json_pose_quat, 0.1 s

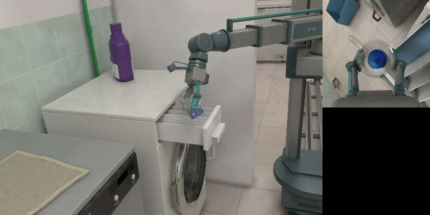R 723 -454 899, 53 -5 -84, -63 -68 -36, 55. Base. Camera 1676 -110 1323, -83 -40 -38, -39 91 -10
{"arm": {"position": [0.723, -0.454, 0.899], "rotation": [0.091, -0.878, 0.388, -0.264], "gripper": 0.055}, "base": [0.000, 0.000, 0.000]}

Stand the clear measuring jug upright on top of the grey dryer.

{"arm": {"position": [0.722, -0.453, 0.900], "gripper": 0.050}, "base": [0.027, 0.000, 0.002]}
